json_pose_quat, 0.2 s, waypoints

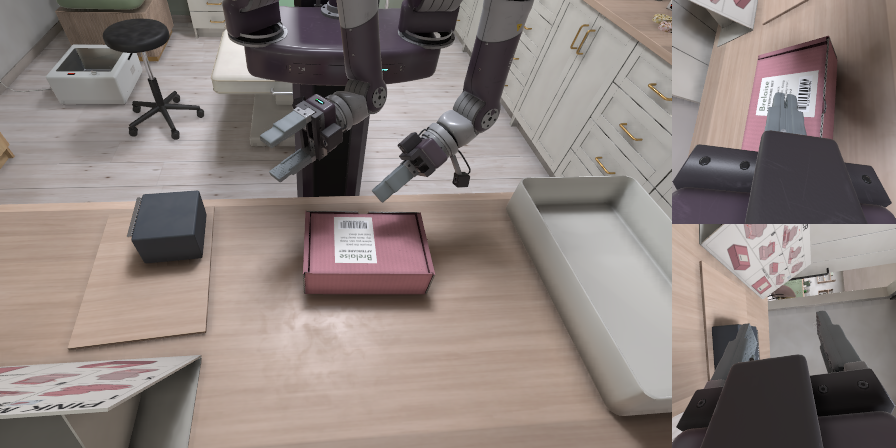R 430 -145 1043, 65 -75 -13, 9 -9 99, 70. L 439 43 963, 38 -76 -53, -78 5 -63, 1. Base. Camera 927 -103 1446, -65 9 -76, 8 100 5
{"right": {"position": [0.430, -0.145, 1.043], "rotation": [0.618, 0.704, 0.266, 0.227], "gripper": 0.070}, "left": {"position": [0.439, 0.043, 0.963], "rotation": [0.067, 0.494, -0.720, 0.483], "gripper": 0.001}, "base": [0.000, 0.000, 0.000]}

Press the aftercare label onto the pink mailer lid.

{"right": {"rotation": [0.620, 0.703, 0.264, 0.230]}, "left": {"position": [0.444, 0.113, 1.004], "rotation": [0.068, 0.500, -0.716, 0.482], "gripper": 0.070}, "base": [0.001, 0.001, 0.001]}
